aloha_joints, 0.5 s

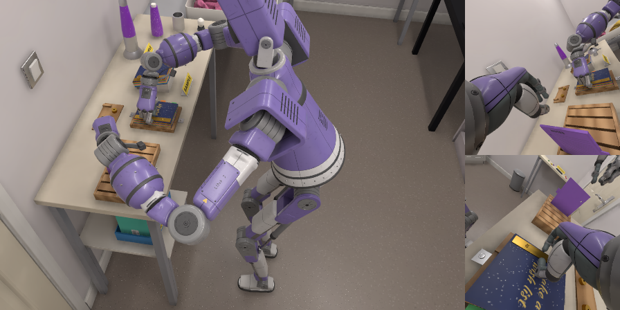R joints 75 45 -67 89 95 -61 -58, 482 -123 886, 4 1 -100, 2 100 1, 8, tips 17 30 107, 19 63 107, 6 43 69, -10 41 61. L joints 63 56 -40 107 95 -44 -28, 518 128 1056, 24 -39 -89, -47 75 -46, 13, tips 15 -33 124, 24 -61 125, 7 -61 125, -10 -40 66. Torso joints 477. Base. Camera 27 939 2012, 8 -64 -77, -99 -15 2
[1.105, 0.977, -0.706, 1.873, 1.658, -0.775, -0.497, 0.14, 0.015, -0.033, 0.124, 0.024, -0.061, 0.125, 0.007, -0.061, 0.125, -0.010, -0.040, 0.066, 1.302, 0.777, -1.178, 1.547, 1.665, -1.069, -1.017, 0.08, 0.017, 0.030, 0.107, 0.019, 0.063, 0.107, 0.006, 0.043, 0.069, -0.010, 0.041, 0.061, 0.477, 0.000, 0.000, 0.000]

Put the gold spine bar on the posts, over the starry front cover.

[1.105, 0.977, -0.706, 1.873, 1.658, -0.775, -0.497, 0.14, 0.015, -0.033, 0.124, 0.024, -0.061, 0.125, 0.006, -0.060, 0.125, -0.010, -0.040, 0.066, 1.305, 0.779, -1.176, 1.552, 1.665, -1.072, -1.012, 0.20, 0.017, 0.022, 0.107, 0.017, 0.068, 0.107, 0.006, 0.043, 0.074, -0.010, 0.040, 0.065, 0.477, 0.000, 0.000, 0.000]
